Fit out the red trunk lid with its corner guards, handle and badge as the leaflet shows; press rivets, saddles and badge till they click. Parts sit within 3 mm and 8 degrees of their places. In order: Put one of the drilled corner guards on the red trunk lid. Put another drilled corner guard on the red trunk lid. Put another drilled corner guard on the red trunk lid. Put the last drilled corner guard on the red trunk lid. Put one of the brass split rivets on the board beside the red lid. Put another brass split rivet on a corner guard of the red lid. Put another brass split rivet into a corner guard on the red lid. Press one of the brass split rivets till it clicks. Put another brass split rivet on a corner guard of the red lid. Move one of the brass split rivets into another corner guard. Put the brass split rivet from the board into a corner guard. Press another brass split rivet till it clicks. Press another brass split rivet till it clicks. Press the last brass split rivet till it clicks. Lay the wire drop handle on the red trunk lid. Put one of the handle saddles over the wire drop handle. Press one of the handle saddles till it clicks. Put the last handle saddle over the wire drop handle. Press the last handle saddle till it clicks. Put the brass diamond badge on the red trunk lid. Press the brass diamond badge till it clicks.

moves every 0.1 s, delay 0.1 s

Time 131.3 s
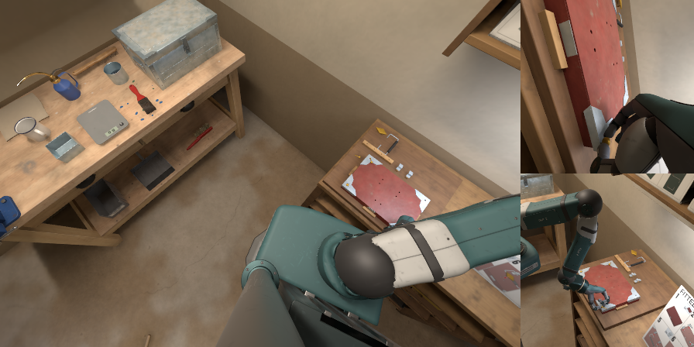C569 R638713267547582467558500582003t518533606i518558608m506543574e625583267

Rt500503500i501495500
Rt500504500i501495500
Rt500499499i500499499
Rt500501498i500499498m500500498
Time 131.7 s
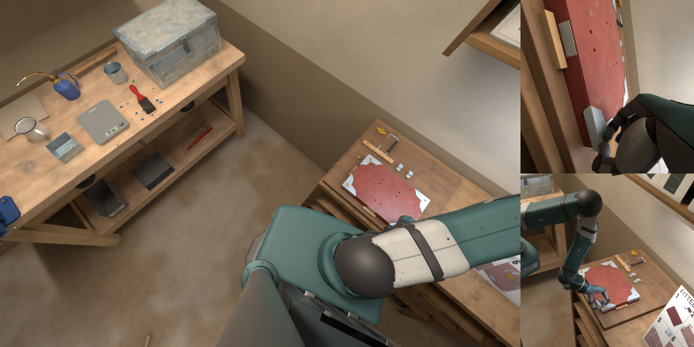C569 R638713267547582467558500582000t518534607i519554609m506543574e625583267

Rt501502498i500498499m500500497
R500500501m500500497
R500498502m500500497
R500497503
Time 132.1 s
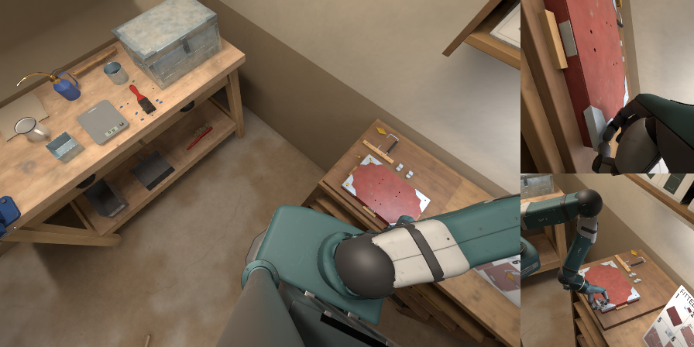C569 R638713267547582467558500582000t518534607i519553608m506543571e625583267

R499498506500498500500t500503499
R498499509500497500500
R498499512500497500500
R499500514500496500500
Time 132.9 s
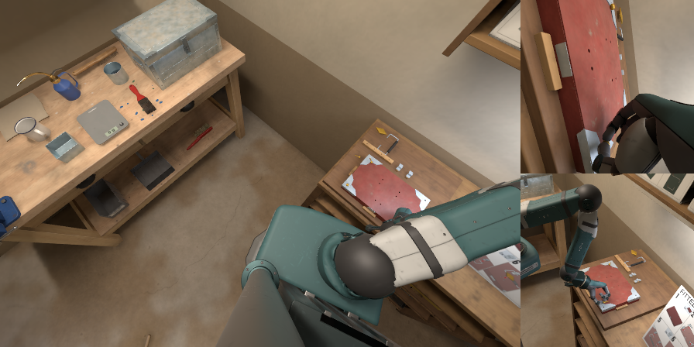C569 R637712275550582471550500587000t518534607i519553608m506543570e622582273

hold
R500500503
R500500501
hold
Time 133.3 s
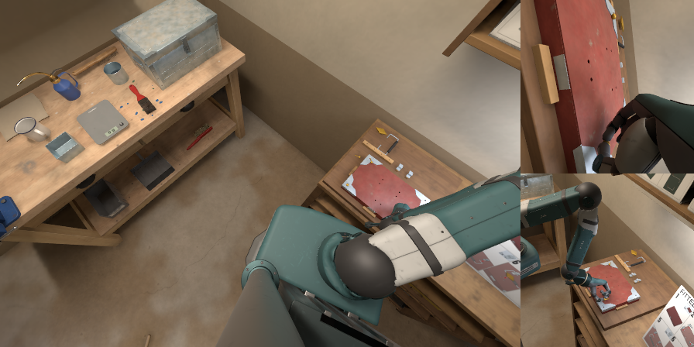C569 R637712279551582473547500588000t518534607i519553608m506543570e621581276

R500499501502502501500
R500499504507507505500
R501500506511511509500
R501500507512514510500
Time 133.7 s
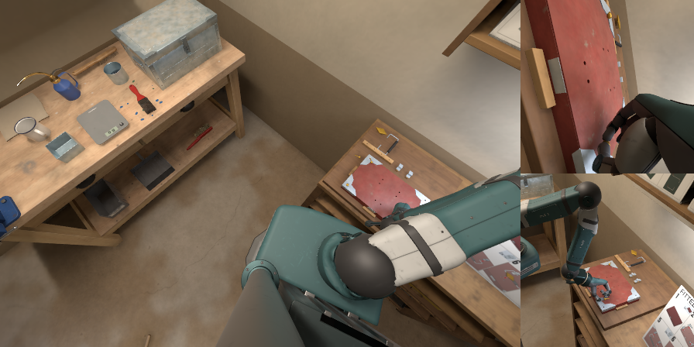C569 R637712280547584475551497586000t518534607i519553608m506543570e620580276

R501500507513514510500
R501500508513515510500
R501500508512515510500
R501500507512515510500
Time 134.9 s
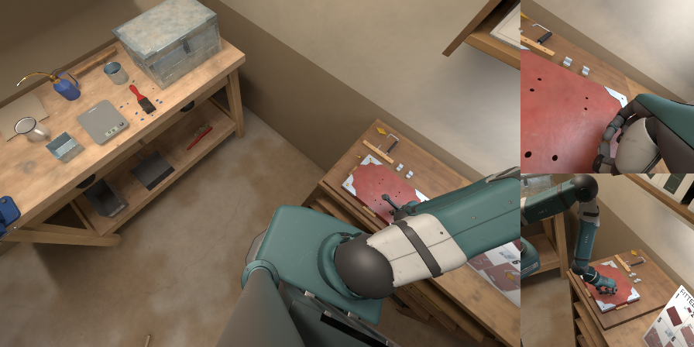C569 R636713290500599511595497531000t518535607i519552608m506543570e617574276

R500500501t500501499
hold
Rt500501500i500499500
R500498500
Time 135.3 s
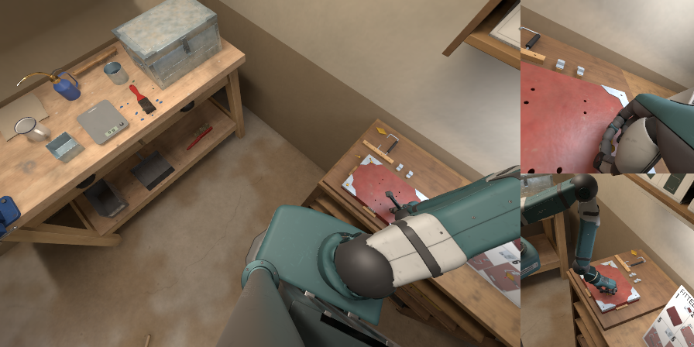C569 R636713291496599515597500524000t518537605i519551607m506543569e617574276

R500492499499499499500
R499488495497496498500
R497488486491490497500t500497501i500504500m500500502
R495492481487486496500t499493501i498512501m500499503
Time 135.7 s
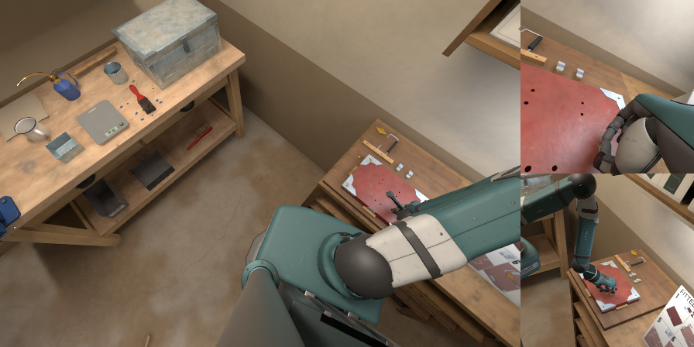C569 R635709288498600509595499531000t518537606i519551607m506543569e616569274

R497497487491490497500t499490500i498515500m500499504
R499500494496496499500m500500502
R500501498m500501502
hold
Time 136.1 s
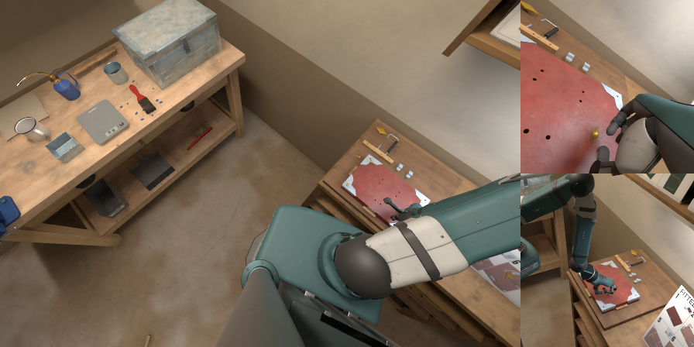C569 R634709284500600500592500540011t517528606i517565607m506543573e616568272

Rm500501502
hold
R501500504500499499500
R505501513502497496500
R508502521503495493500
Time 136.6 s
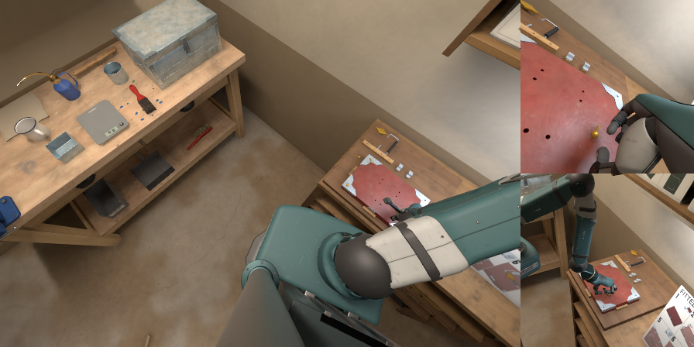C569 R635709286501600501591498541013t517527606i517567607m506544574e616569274

R508504523503495492500
R506505519503496493500
R504508512503498496500
R502510505502499498500
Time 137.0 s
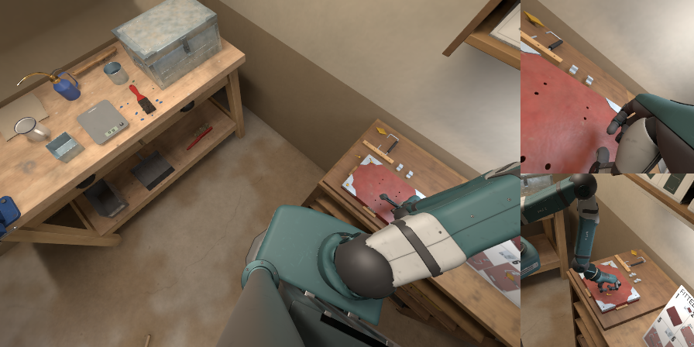C569 R638711294511599505588488546013t517527606i517567607m506544575e616575279

R502508499501500499500
R501504496500501500500
R501501495500501500500
R501500494500502500500
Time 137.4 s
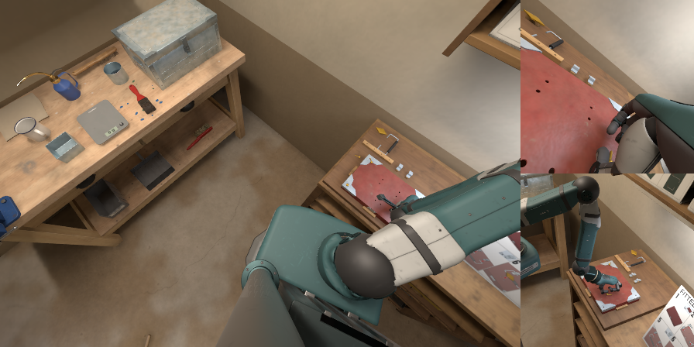C569 R639713294512599506588486545013t517527606i517567607m506544575e618577278

R501500494
R501500494500502500500
R501500494
R502500494500502500500
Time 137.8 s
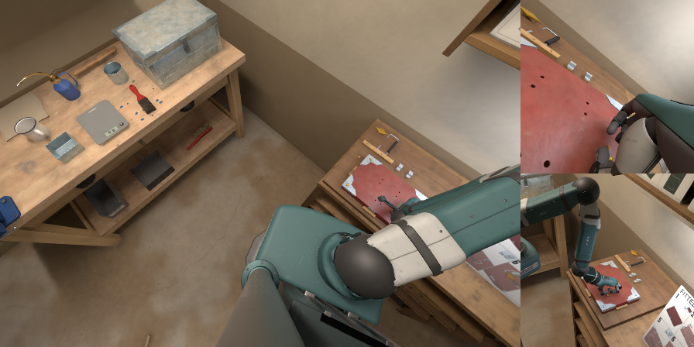C569 R640713291512599506589486543013t517527606i517567607m506544575e619578277

R502500494
R503500494500502500500
R503500494
R504500495500501500500
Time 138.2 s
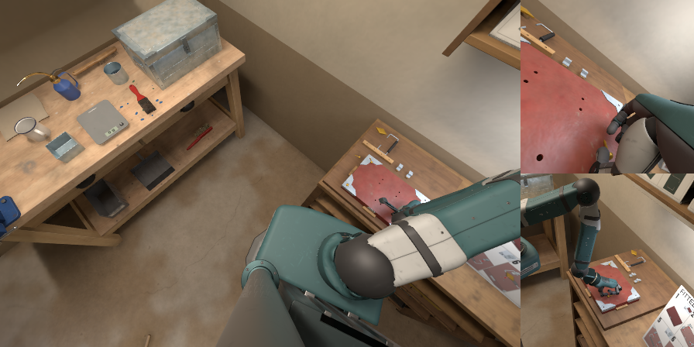C569 R641713289513599506590486541013t517527606i517567607m506544575e619578275

R504500495500501500500
R504499496500502500500
R505499496
R504499497500501500500
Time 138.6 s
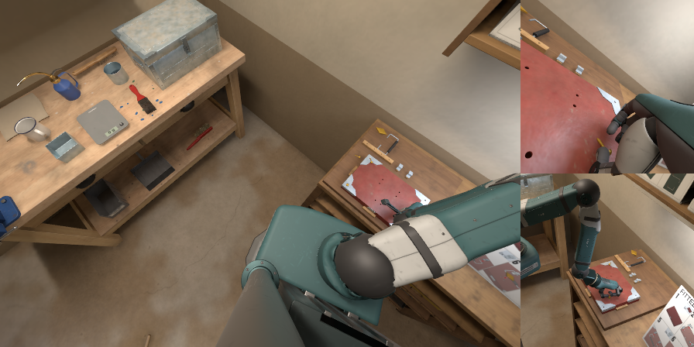C569 R642713287513599505591486539013t517527606i517567607m506544575e620577274

R500496498
R498491499
R501487500
R504486500
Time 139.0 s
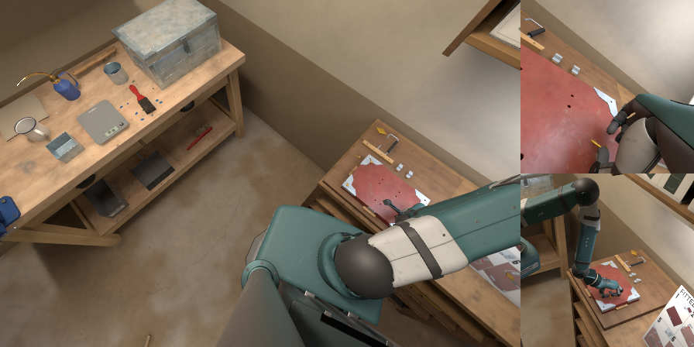C569 R643711286513599505591486538013t517527606i517567607m506544575e619575273

hold
R501497500
R500500500500500500500
hold
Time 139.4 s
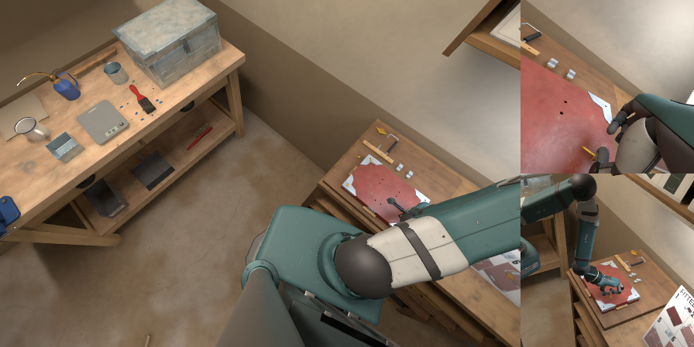C569 R644708287513599505591486538013t517527606i517567607m506544575e618571272

R499501498500501502500
R496504496499504509500
R494507494498505514500
R496505496499504510500
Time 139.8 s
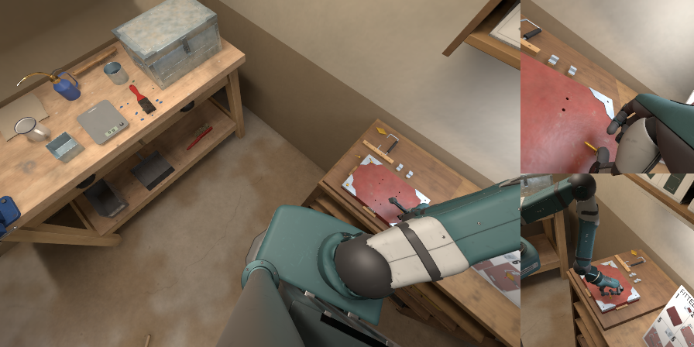C569 R642709285505600504594494535013t517527606i517567607m506544575e618571271

R499503499
hold
hold
R500508499499499500500
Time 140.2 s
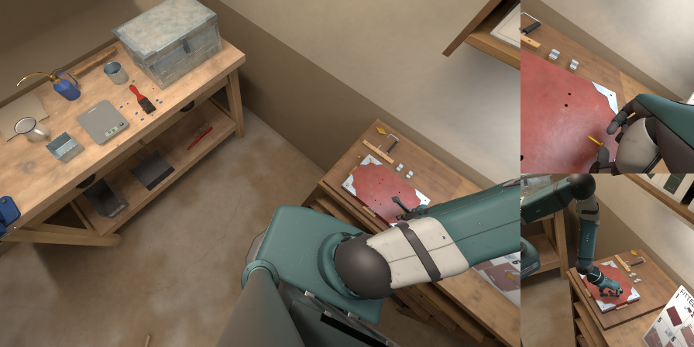C569 R641710285499600503595500533013t517527606i517567607m506544575e617570270

R500514499t501505500i501495500
R500511500
R500504500
R500500500500500499500i500495500
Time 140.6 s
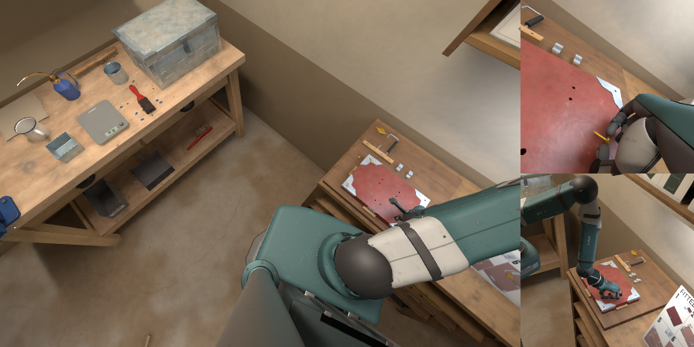C569 R641714284499600503594500534006t518531606i518562608m506544575e619574271

Rt500501500i500495500
Rt499501500i500495500
Rt500503500i501495500
Rt500504500i501495500
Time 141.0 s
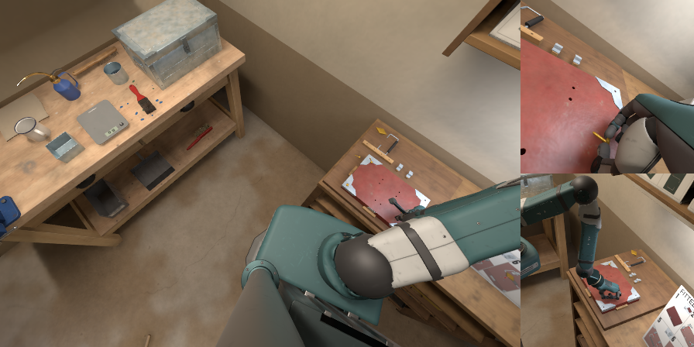C569 R642714285499600503594500534003t518533606i518558608m506544575e619574271

Rt500499500i500499500
Rt500500499i500499499m500500498
Rm500500497
R500498500t500503499i500498499
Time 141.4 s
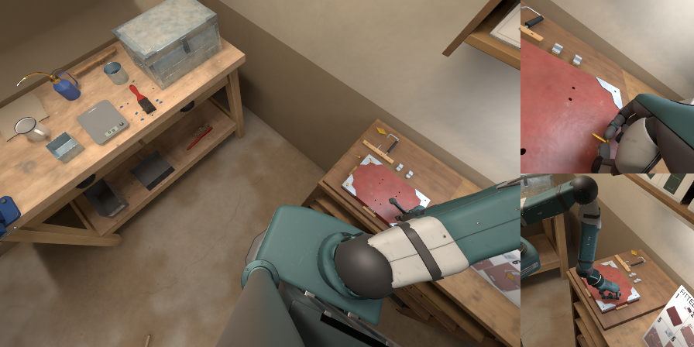C569 R641714285499600503594500534002t517533606i519556608m506544573e619574271

R500495500m500500497
R500492500
R500491500m500500498
R500494500
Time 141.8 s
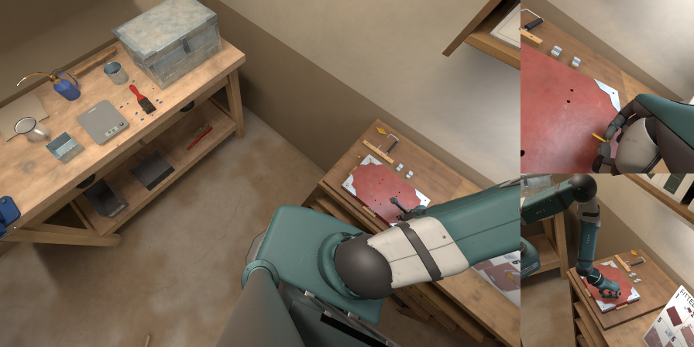C569 R641711284499600503594500534001t517534606i518556608m506544570e618571271

hold
hold
hold
R512485495490486491500
R523474491480472482500
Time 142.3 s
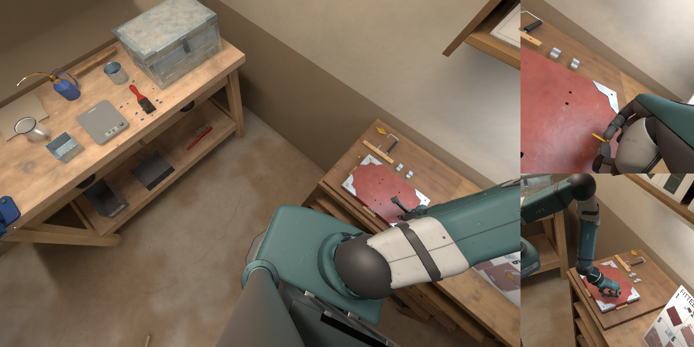C569 R642710284501600501593499536001t517534606i518556608m507544570e617569270

R527481489476468478500
R527496490474470478500
R526508490474473479500
R522514491477477481500
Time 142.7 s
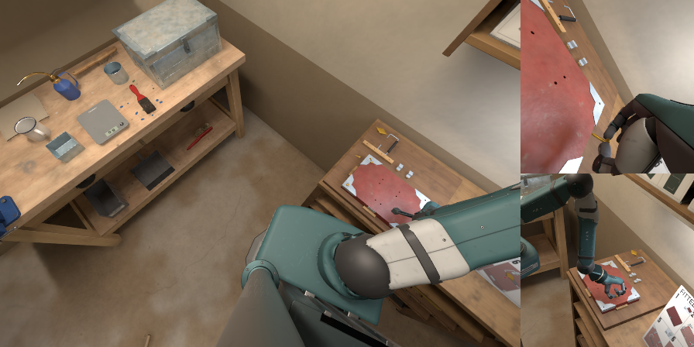C569 R655704279537589475566494575001t517534606i518556608m507544570e619570268

R514512494484485487500
R507508497492493493500
R502504498497498497500
hold
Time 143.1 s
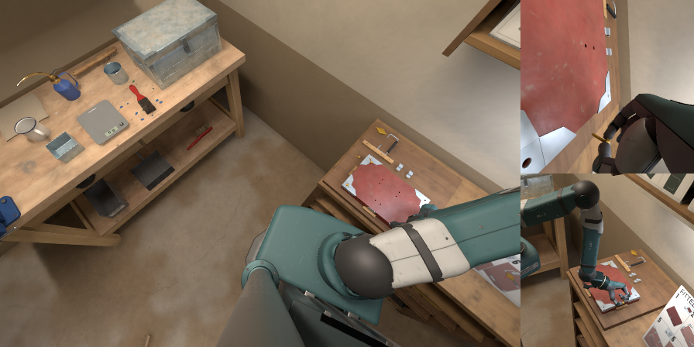C569 R661708277557576467550500587001t517534606i518556608m507544570e622578268

R500500500500500500500
hold
R500500501
R500503506500499500500
R500506511500497500500
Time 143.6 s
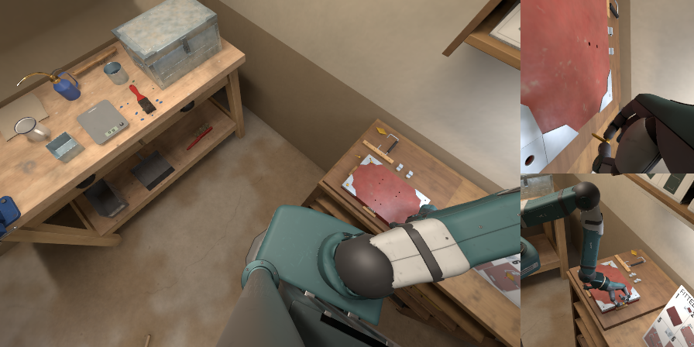C569 R661708277557575467550500587001t517534606i518556608m507544570e622578268

R499507511
R498506507500498500500
R497504504
R496501502
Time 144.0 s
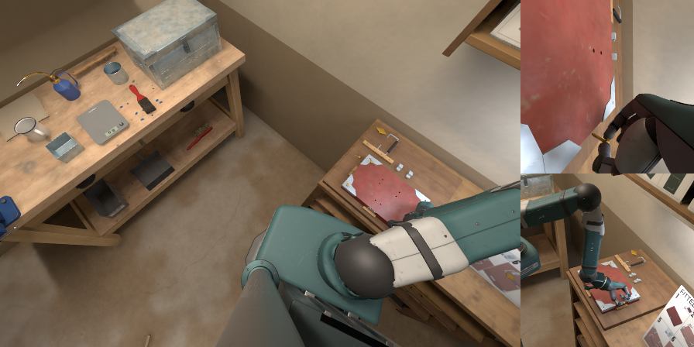C569 R661711280558575469547500588001t517534606i518556608m507544570e622580271

R496499502500499500500
R496498503
R497498503500499500500
R497499502
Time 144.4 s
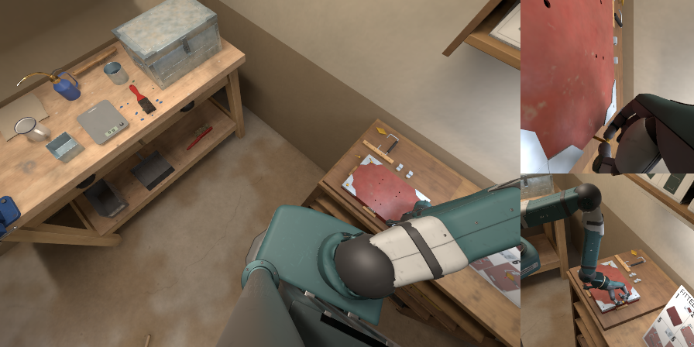C569 R659711282558575470546500589001t517534606i518556608m507544570e622580272

R496499502
R496499502500499500500
R499496500500500500500t501501500
R501492496500501500500
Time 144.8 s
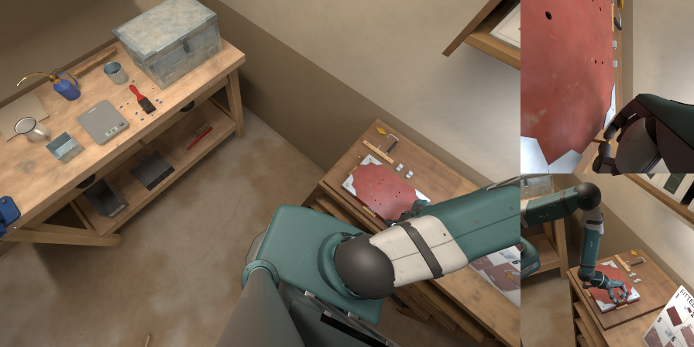C569 R658710282559575470545500589001t517534606i518556608m507544570e621580273

R495486491500502500500
R483483486500502500500
R465490476501504501500
R454500470501505501500
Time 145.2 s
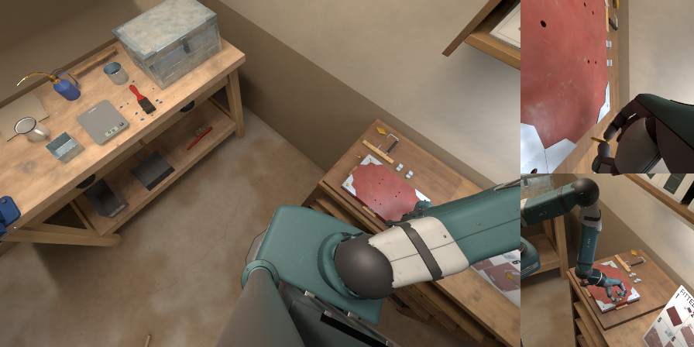C569 R655705279558575469547500588001t518534606i519556608m507544570e620575271

R464506476501504501500
R482506487i501497498
R494504494500501500500
hold
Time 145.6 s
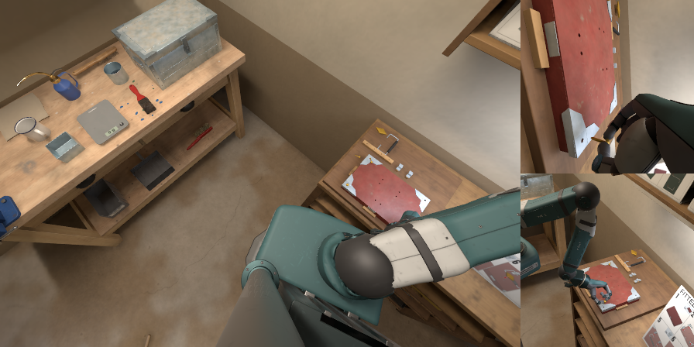C569 R640706269555577467551499586001t518534607i519556608m507544570e623579268

R500501499
hold
hold
R502503499
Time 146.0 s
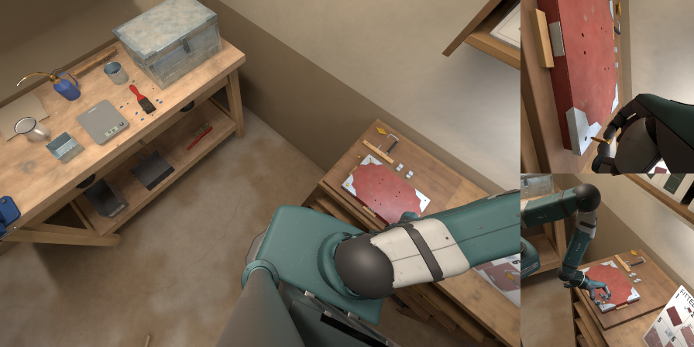C569 R640706269555577467552499586001t518534607i519556608m506544570e623579268

R504506498500501500500
R504506498
R502505499
R500504500
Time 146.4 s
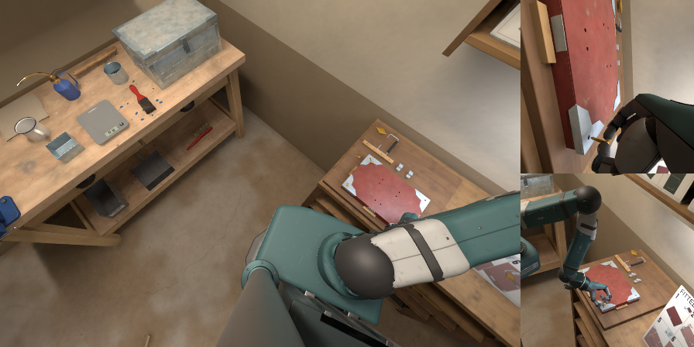C569 R641709269555577467552499585001t518534607i519556608m506544570e624581268

R499504500
hold
hold
hold
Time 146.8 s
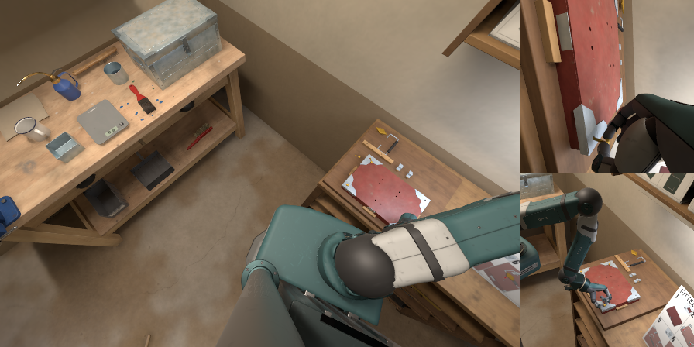C569 R641710268555577467552499585001t518534607i519556608m506544570e624583268

R499500501
R498500502500499500500
R497500502
R497501501
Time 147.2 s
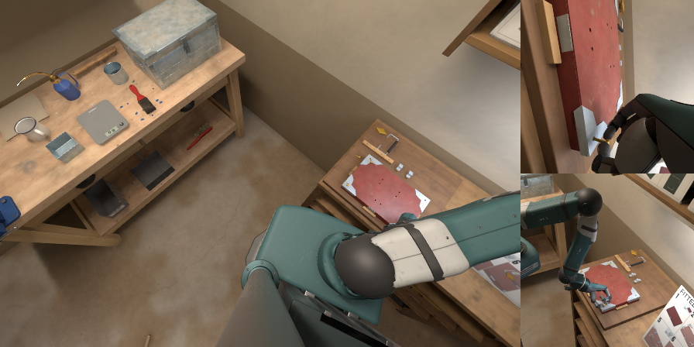C569 R641710269555577467552499586001t518534607i519556608m506544570e624583268

R498502501
R500503501
R500503500
R500503500
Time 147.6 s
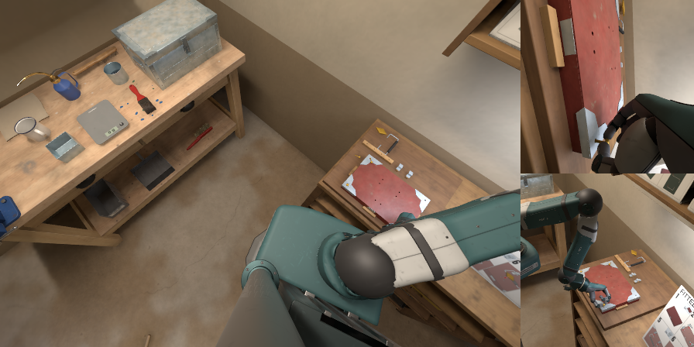C569 R640711269555577467551499586001t518534607i519556608m506544570e625584269

hold
hold
hold
Ri500499500
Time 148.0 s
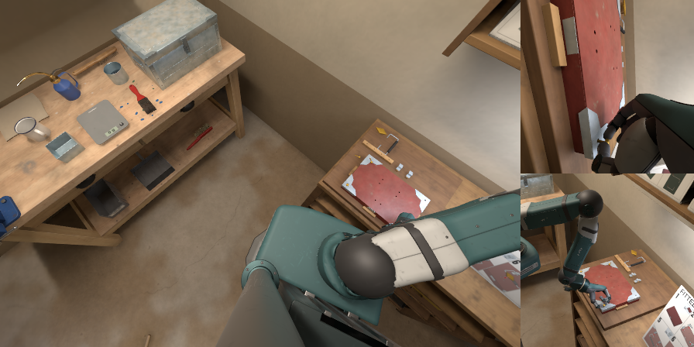C569 R640712269555577467551499586001t518534607i519556608m506544570e625585269

Rt499500500i500499500
Rt500498500i500502500
Rt500495501i500504499
Rt500491500i499511500m500500501
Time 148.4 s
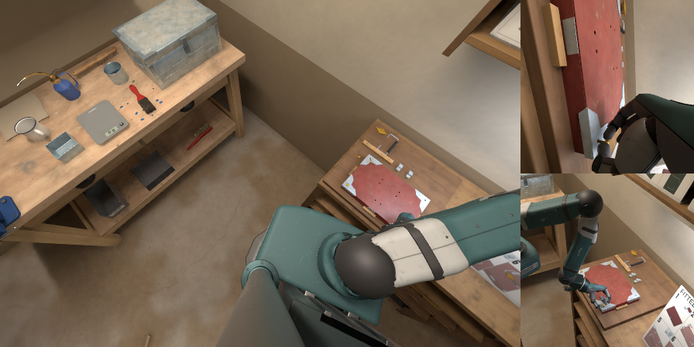C569 R640712269555577467551499586003t518533607i519557608m506544570e625585269

Rt500494500m500500503
Rt500498499i499506500m500500504
hold
R500498500
